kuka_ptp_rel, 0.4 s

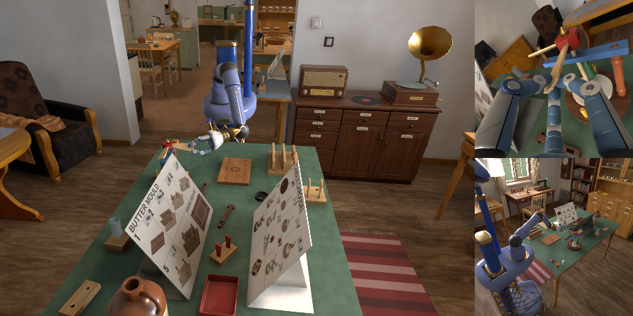R joints -15 68 6 73 -99 79 -70, 713 -52 189, 51 -85 -14, -49 -15 -86, 1, tips 0 -11 147, 6 5 146, -6 4 146. Torso joints 572. Base. Camera 1867 270 801, -87 -8 -49, -10 99 1

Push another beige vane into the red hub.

PTP_REL {A1 0.76, A2 0.36, A3 1.47, A4 -0.03, A5 -1.08, A6 0.95, A7 0.08}
GRIP(7.6)
SET_thumb({thumb_x 0.0, thumb_y -7.3, thumb_z 0.8})
SET_index({index_x 7.5, index_y 4.0, index_z 1.7})
SET_middle({middle_x -7.5, middle_y 5.0, middle_z 1.6})
